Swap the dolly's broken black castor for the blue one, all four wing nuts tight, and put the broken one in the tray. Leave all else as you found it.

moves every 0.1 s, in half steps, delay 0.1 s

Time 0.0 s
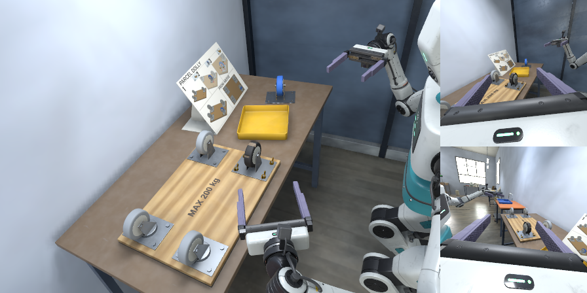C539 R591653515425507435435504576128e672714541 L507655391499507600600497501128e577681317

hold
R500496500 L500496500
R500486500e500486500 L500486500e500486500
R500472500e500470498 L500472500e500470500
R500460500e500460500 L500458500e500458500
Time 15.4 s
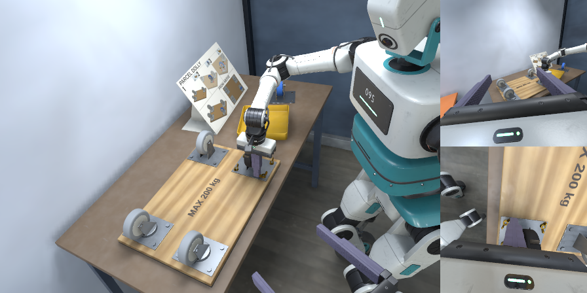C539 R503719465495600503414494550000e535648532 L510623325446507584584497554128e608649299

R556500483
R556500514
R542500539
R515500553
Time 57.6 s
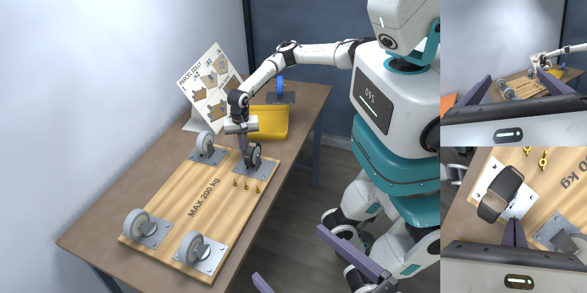C539 R493720498500600500400500493002e547642549 L510623325446507584584497554128e608649299

R502500499500404498500
R502500499500442498500
R502500499500480500500
hold
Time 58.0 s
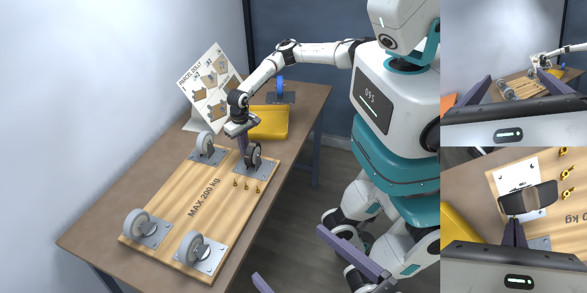C539 R493720498500600500419500442002e547641549 L510623325446507584584497554128e608648299

hold
R500500500
hold
hold
hold
R500500500500500500510
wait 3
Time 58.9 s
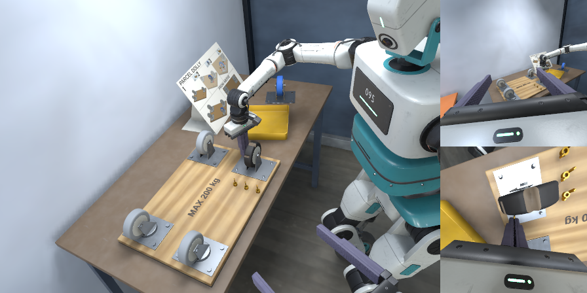C539 R493720498500600500419500441004e547641549 L510623325446507584584497554128e608649299

hold
hold
R500494500
R502478500
R500472498500516498500
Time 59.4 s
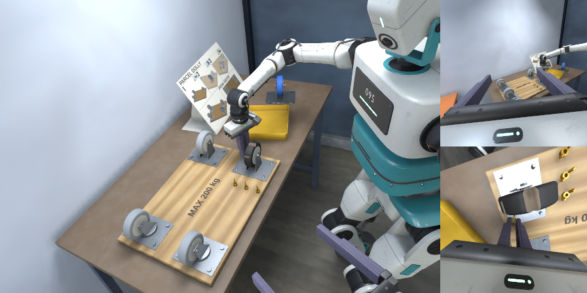C539 R493719498500600500419500441012e547640549 L510623325446507584584497554128e608649299

R493484496499556496500
R485496492499588496500
R484500492500598494500
R484500492500600494500
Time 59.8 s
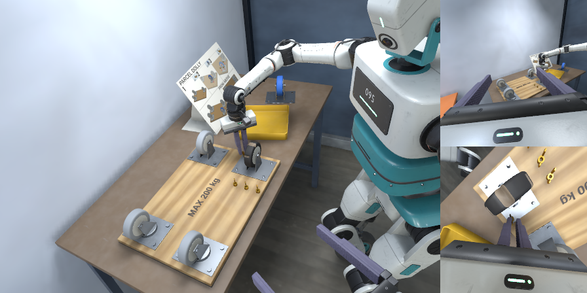C539 R491716496502600499401502484012e545640548 L510623325446507584584497554128e608649299

R482500491501600494500
R485502492501584494500
R493500496501546496500
hold
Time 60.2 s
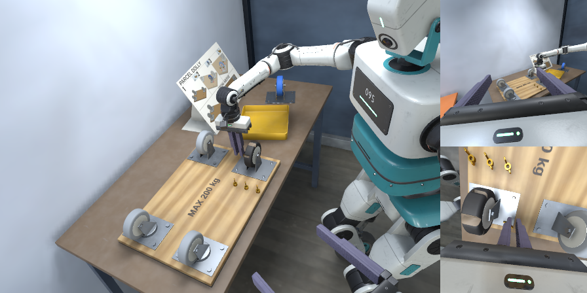C539 R488716495506600497413507548012e542642544 L510623325446507584584497554128e608648299

hold
hold
R506516493500500502487
R514530485
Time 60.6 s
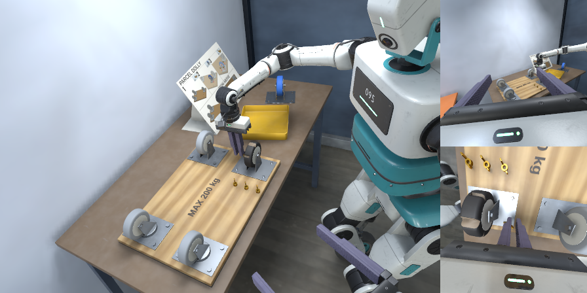C539 R488716495505600497413506550012e542642544 L510623325446507584584497554128e608648299

R533522484
R549506488
R549498510
R541500535
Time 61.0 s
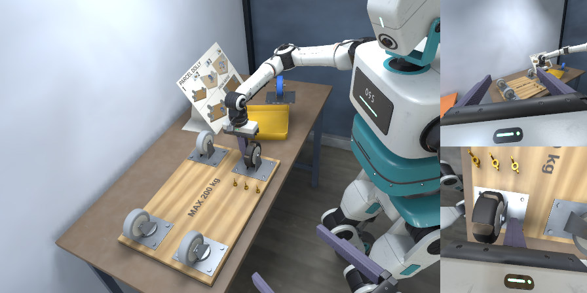C539 R496720492504600497413505550000e545644546 L510623325446507584584497554128e608648299

R518500552
R490500555500500498500
R463500540e493492496
R448500520e474494479
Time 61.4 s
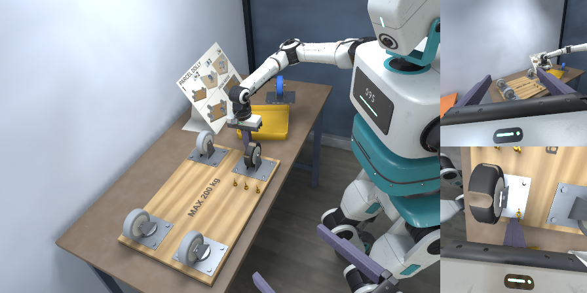C539 R498720502505600496413506550000e551642552 L510623325446507584584497554128e608648299

R445498488
R458498463
R484498449
R510500445
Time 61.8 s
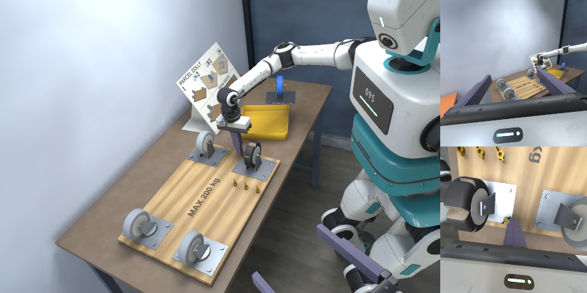C539 R488720498506600497413507550000e544642546 L510623325446507584584497554128e608648299

R537500460
R555500479
R555500512
R542500539
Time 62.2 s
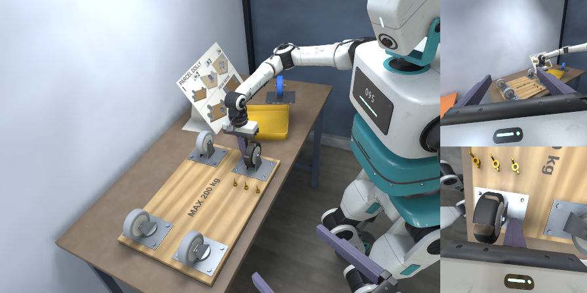C539 R496720492505600497413506549000e544643546 L510623325446507584584497554128e608648299

R515500553
R490500555
R463500540
R448500520
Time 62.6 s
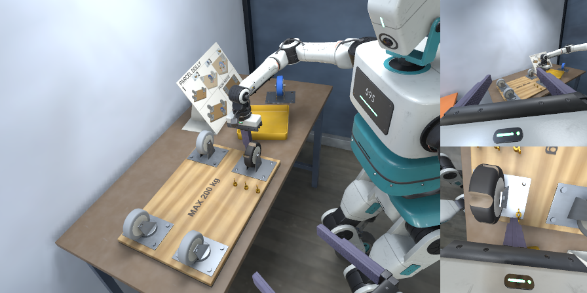C539 R498719502505600496413506549000e551641552 L510623325446507584584497554128e608648299

R445500488
R458498463
R485498447
R510498443
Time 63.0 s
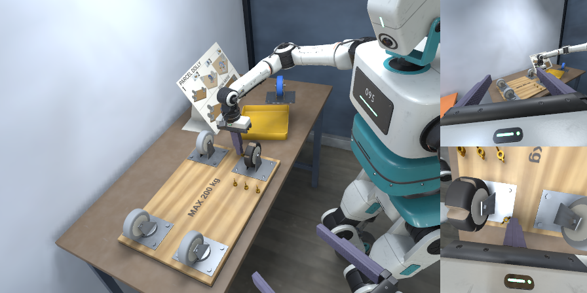C539 R488719497506600497414506550000e543643545 L510623325446507584584497554128e608648299

R537500460
R554500481
R554500514
R542500539
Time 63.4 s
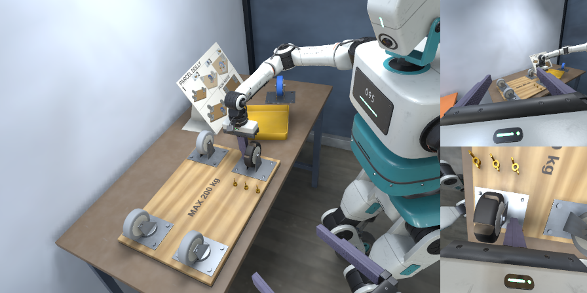C539 R497719493504600497413505549000e546643548 L510623325446507584584497554128e608648299

R515502553
R488500555
R461500540
R446500519
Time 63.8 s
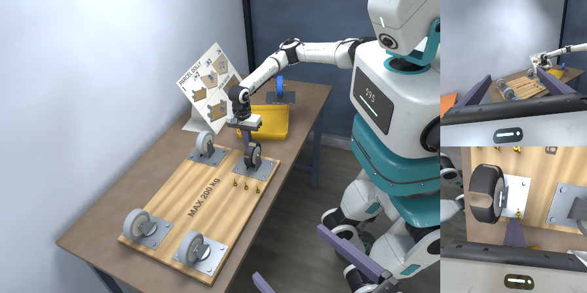C539 R497719502505600496413506549000e551642552 L510623325446507584584497554128e608648299

R448498487
R461498459
R485498447e469502467
R510498443e485500484
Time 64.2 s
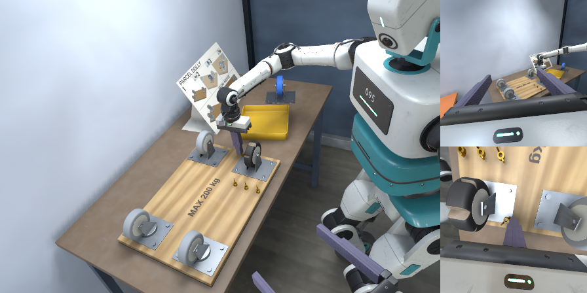C539 R488719498506600497413507550000e544643546 L510623325446507584584497554128e608648299

R538500462e505500505
R556500483e519498521
R556500514
R540500539
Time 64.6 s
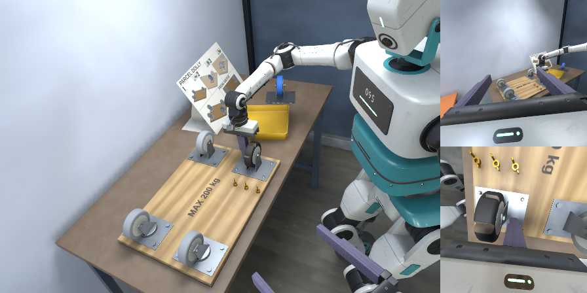C539 R496719492504600497413505549000e544642546 L510623325446507584584497554128e608648299

R513502553
R486500554
R462500538
R446496517
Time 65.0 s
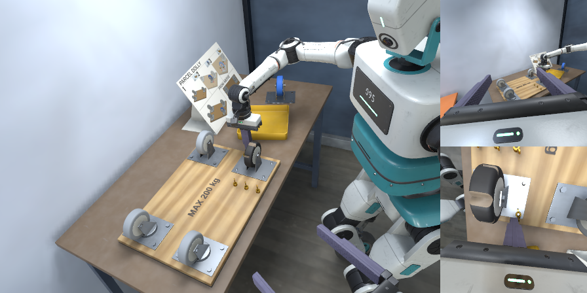C539 R497719502505600496413506550000e551641552 L510623325446507584584497554128e608648299

R448480485
R462466464
R481474468
hold
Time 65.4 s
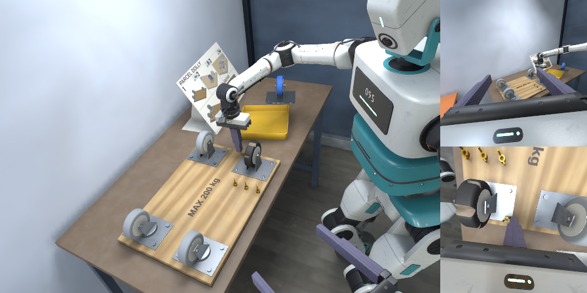C539 R488714499505600497413506550000e544641547 L510623325446507584584497554128e608648299

R500500500
hold
R502500499502506500521
R507502498505534505500
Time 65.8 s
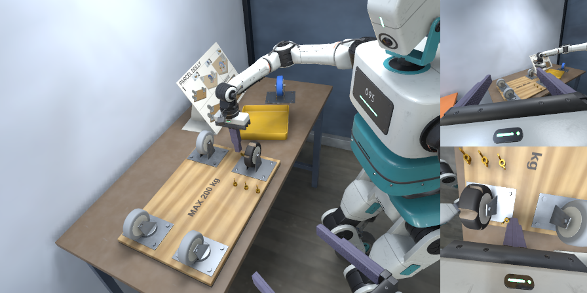C539 R488714498505600497414506550000e543640546 L510623325446507584584497554128e608648299

R513502499508564510500
R516502500504578507500
R519502499501582502500
R519502497500582500500
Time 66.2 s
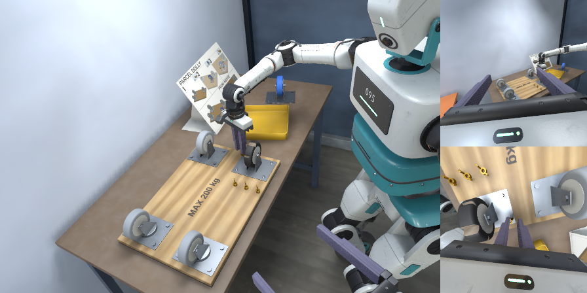C539 R491714498499600500446500584021e546641548 L510623325446507584584497554128e608648299

R517504496500576498500
R511512499500548498500
R504522499e500502500
R502522499500502500500
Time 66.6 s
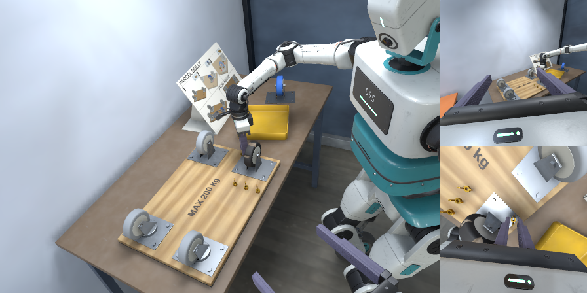C539 R494716497500600500488500599021e547642549 L510623325446507584584497554128e608648299

R500514500
hold
R500502500
hold
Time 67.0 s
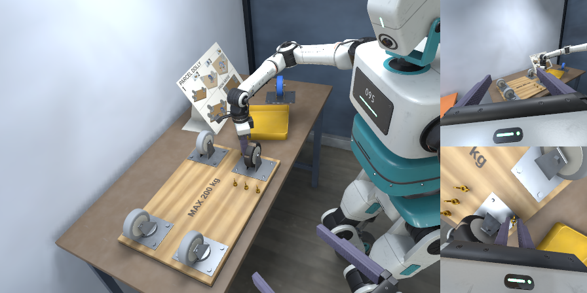C539 R494719497500600500488500599021e547643549 L510623325446507584584497554128e608649299

hold
R500500500500500500479
hold
hold
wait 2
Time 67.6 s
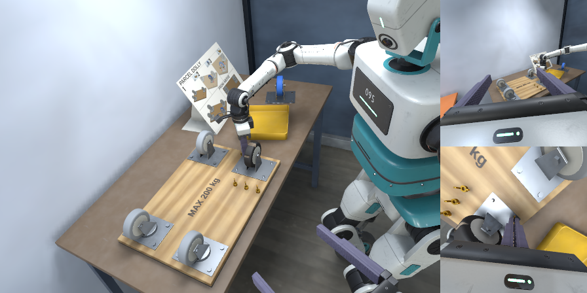C539 R494719497500600500488500599003e547643549 L510623325446507584584497554128e608649299

hold
R500500500500476500500
R500500500500436500500
R500500500500408500500
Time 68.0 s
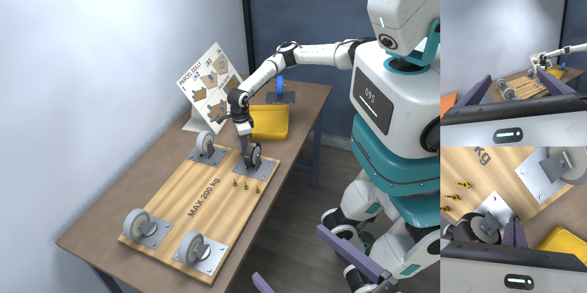C539 R494719497500600500474500597002e547643549 L510623325446507584584497554128e608649299

R500498500500400500500
R500498500500400500500
R500496500500398500500
R500496500500398500500
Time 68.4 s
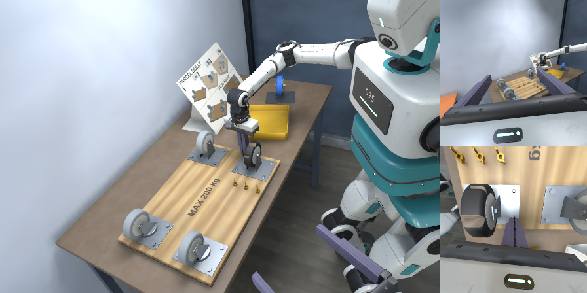C539 R494719498500600500415500553002e547642549 L510623325446507584584497554128e608649299

R500496500500398500500
R500498500500422500500
R500498500500464500500
hold
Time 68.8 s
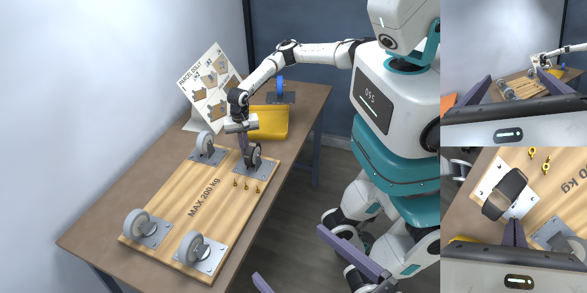C539 R494718497500600500400500493002e547641549 L510623325446507584584497554128e608649299

hold
R500486500500500500500
R497474497500502500500e494484499
R479476478500514500500
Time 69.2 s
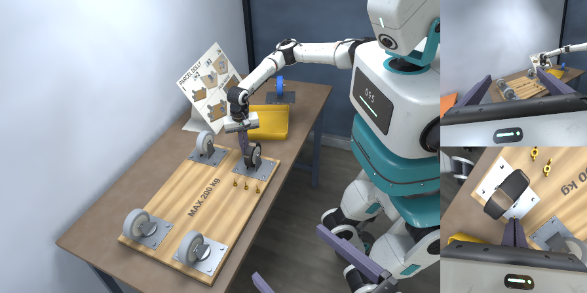C539 R493716497500600500400500492002e547641549 L510623325446507584584497554128e608649299

R462486455500526498500
R454492439500534500500
R452496430500538502500
R448498429500540502500
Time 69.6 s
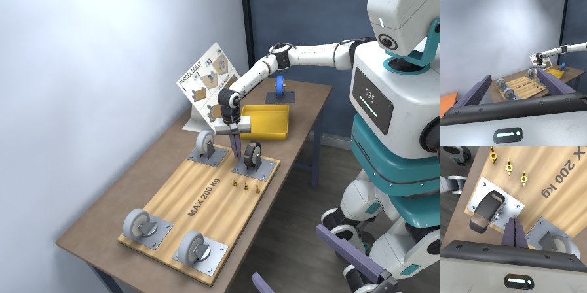C539 R485713487500600500401500512002e539640541 L510623325446507584584497554128e608649299

R443502432500540502500
R439504439500538502500
R441508448500534502500
R455520464500524502500
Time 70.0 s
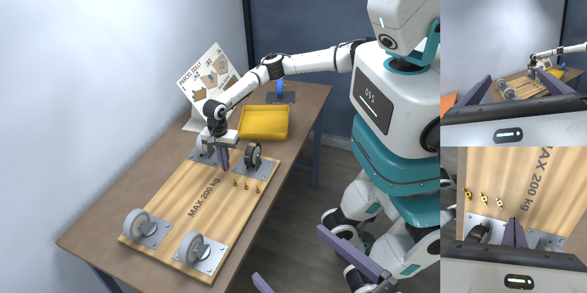C539 R472714473501600500409501541002e529641525 L510623325446507584584497554128e608649299

R472534479500514502500
R488534491
R497526497
R500514502
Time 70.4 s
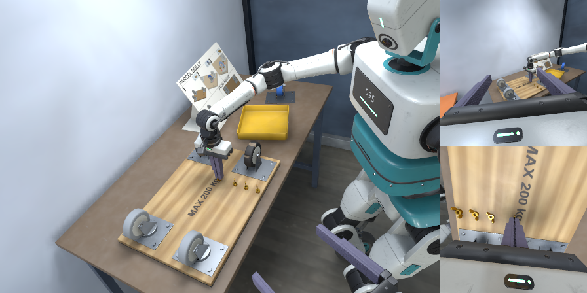C539 R467720469500600500413500549002e526644514 L510623325446507584584497554128e608649299

hold
R500500500500502500500
hold
R502500500
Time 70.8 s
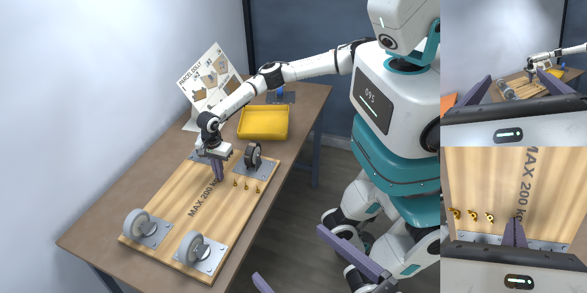C539 R467721469500600500413500550002e526645514 L510623325446507584584497554128e608649299

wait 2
R500500500500500500540
R500500500500500500540
R500500500500500500540
R500500500500500500540
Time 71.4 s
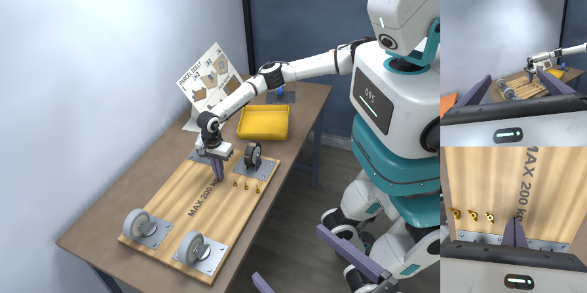C539 R467721469500600500413500550002e526645515 L510623325446507584584497554128e608649299

R500500500500500500540
R500500500500500500528
hold
hold
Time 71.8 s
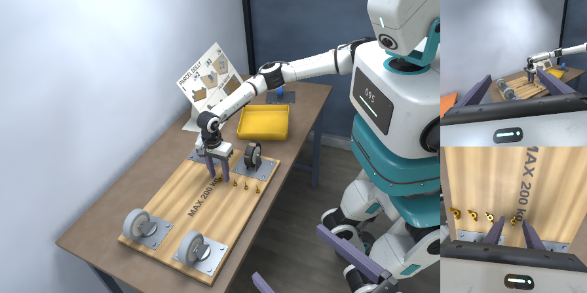C539 R467721469500600500413500550051e526645515 L510623325446507584584497554128e608649299

R500496500
R500474500
R498446500
R498418500
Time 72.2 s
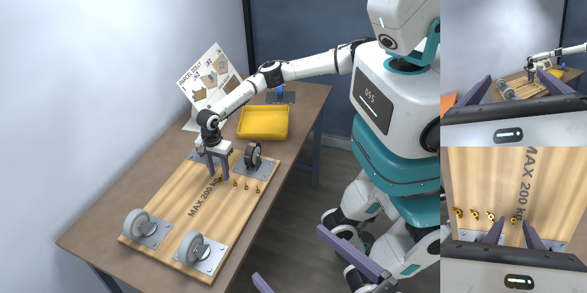C539 R467717469500600500413500550051e526644515 L510623325446507584584497554128e608649299

R502400500
R511394505498500501500
R524400512491500504500
R547422524481500510500
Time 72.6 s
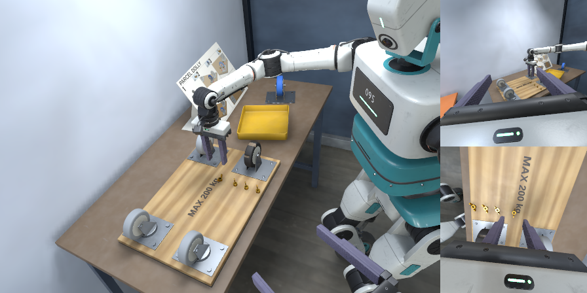C539 R469696470498600498413499550051e526635519 L510623325446507584584497554128e608649299

R569448538472500514500
R584472544467500516500
R588488545465498518500
R586498542465498516500
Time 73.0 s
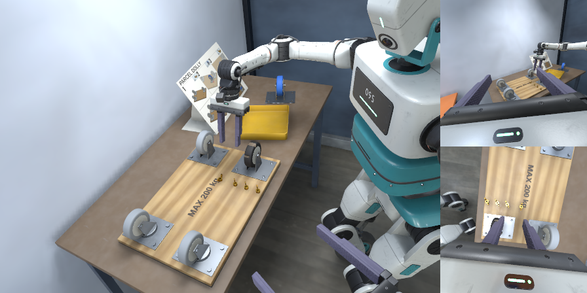C539 R484685478486596477413499550051e540634544 L510623325446507584584497554128e608649299

R579502539467500514500
R566504531472500512500
R553504526479500509500
R538502520484500506500
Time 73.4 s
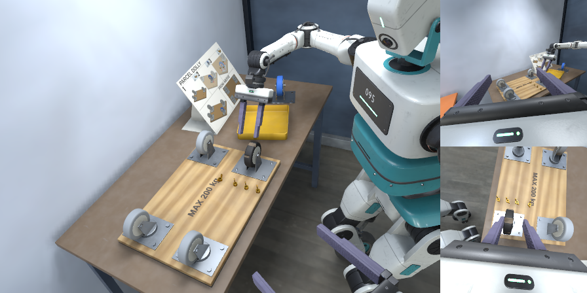C539 R500686485475587457413499550051e569633565 L510623325446507584584497554128e608649299

R526502513489498503500
R513502507
R503502503498500500500
hold
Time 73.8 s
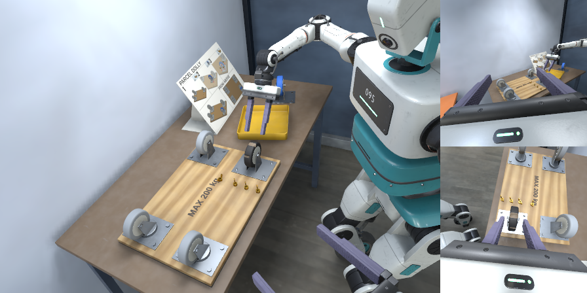C539 R505686488472583452413500549051e581629569 L510623325446507584584497554128e608649299

hold
R491522485
R485546471
R482556466
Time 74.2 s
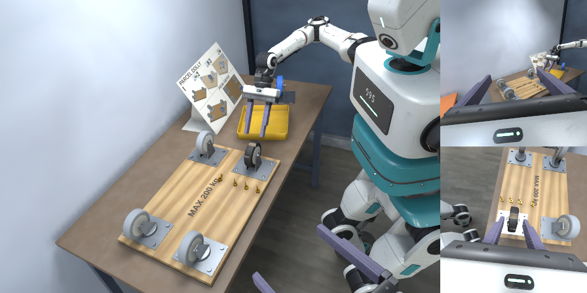C539 R504689486473583451413500549051e579630568 L510623325446507584584497554128e608649299

R483552471
R487540476
R492528483
R496514491
